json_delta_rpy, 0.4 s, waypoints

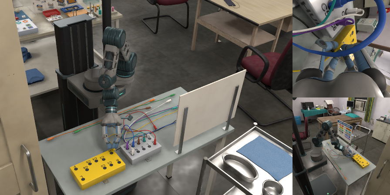R 486 -189 60, 63 -43 -64, -3 -84 54, 19, tips 0 -25 159, 13 0 159, 0 12 161, -8 0 158. Base. Camera 1520 -892 1289, -60 53 -60, 63 77 5

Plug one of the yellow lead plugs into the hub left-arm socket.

{"arm": {"position": {"x": -3.6, "y": 2.9, "z": 22.2}, "rotation": {"roll": -0.1, "pitch": 0.5, "yaw": -0.5}, "grip": 0.01, "thumb": {"thumb_x": 0.0, "thumb_y": 9.8, "thumb_z": -4.5}, "index": {"index_x": -13.2, "index_y": 0.0, "index_z": -6.3}, "middle": {"middle_x": 0.0, "middle_y": -13.0, "middle_z": -8.3}, "ring": {"ring_x": 7.3, "ring_y": 0.0, "ring_z": -5.3}}}
